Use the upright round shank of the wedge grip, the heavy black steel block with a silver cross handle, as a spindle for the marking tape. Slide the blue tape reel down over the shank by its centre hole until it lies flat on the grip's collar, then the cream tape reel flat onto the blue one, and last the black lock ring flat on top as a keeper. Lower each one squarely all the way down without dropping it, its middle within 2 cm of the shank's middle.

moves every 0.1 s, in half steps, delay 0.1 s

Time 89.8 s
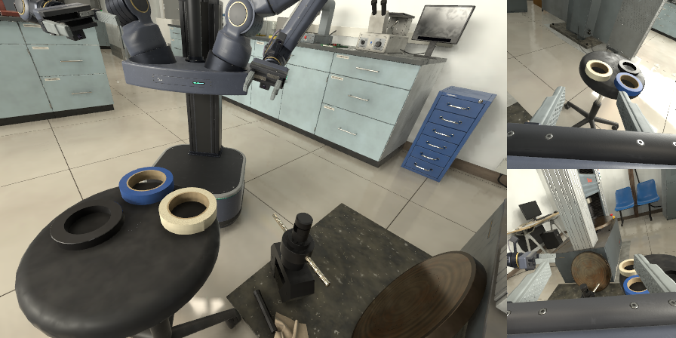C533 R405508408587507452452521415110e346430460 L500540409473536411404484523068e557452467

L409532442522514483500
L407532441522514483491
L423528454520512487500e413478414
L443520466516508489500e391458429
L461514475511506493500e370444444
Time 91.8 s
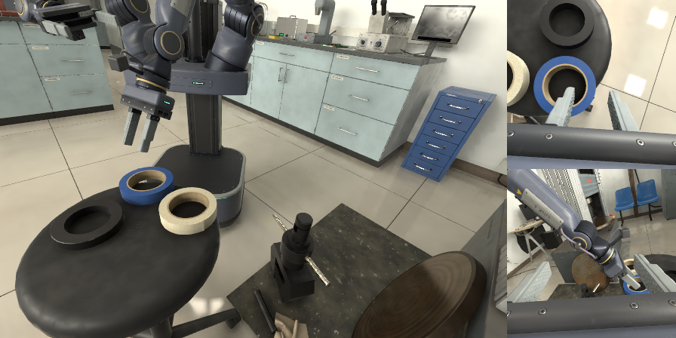C533 R404508408587507452452521415110e346430461 L434564365475587458415500552044e469444424

hold
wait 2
L500498500
L500502500
L501518498
L500538496
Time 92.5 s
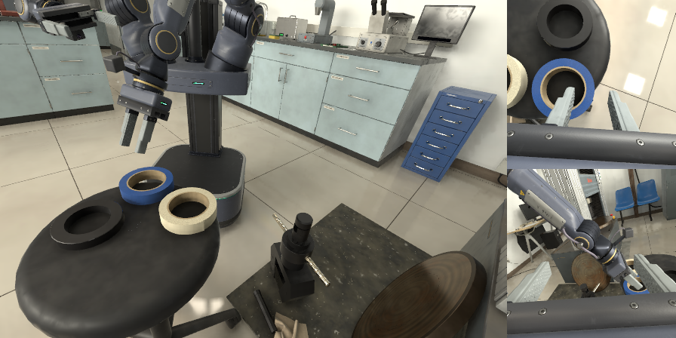C533 R404508408587507452452521415110e346430461 L433564365474587459415500552044e470446423

L500554493
L498560492
L496554491
L495546492
L496528495
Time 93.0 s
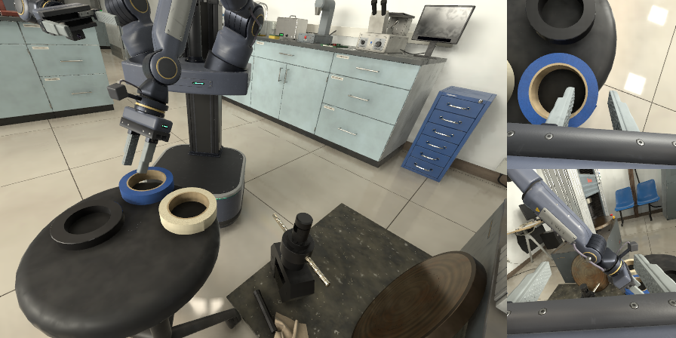C533 R404508408587507452452521415110e346430461 L432577363474588459415500552044e465456418

L499516497
hold
hold
hold
L502498501500500500460
L502498501500500500460
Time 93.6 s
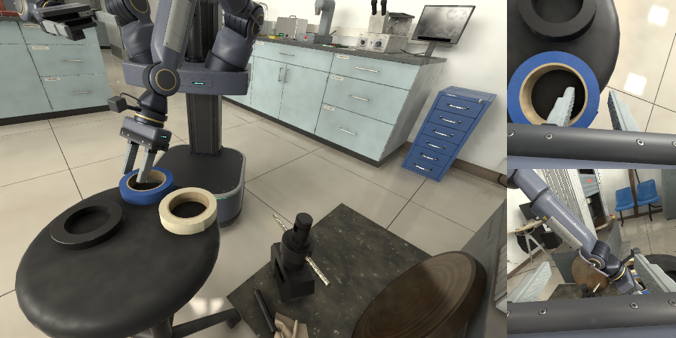C533 R404508408587507452452521415110e346430461 L432582362474588459415500552044e463460416

L502498501500500500460
hold
hold
L499500502500500500469
hold
hold
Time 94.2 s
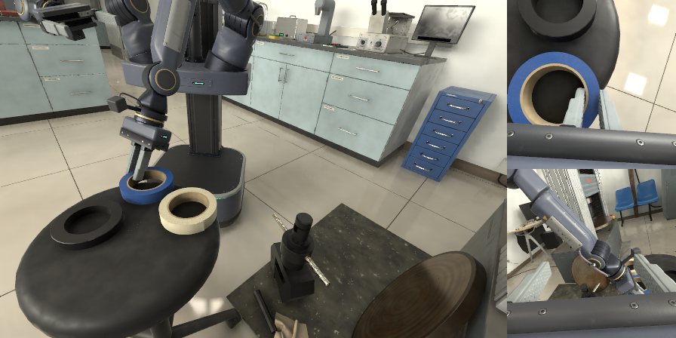C533 R404508408587507452452521415110e346430461 L432581362475588459415500552018e463460416

L502496501
L502492501
L502480501
L502466501
L502452501
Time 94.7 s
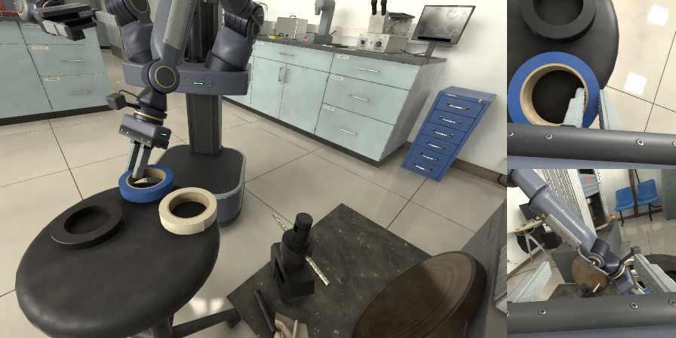C533 R404508408587507452452521415110e346430461 L432580362475588459415500552017e464459417

L502446501
L502450501
L499464502
L501478503
hold
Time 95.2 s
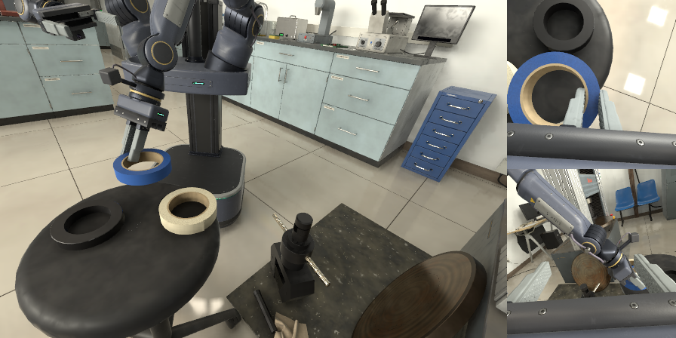C533 R404508408587507452452521415110e346430461 L432568362474588459415500552017e469450420

L502496501
hold
hold
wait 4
L522496507498498499500
L546496513498496499500
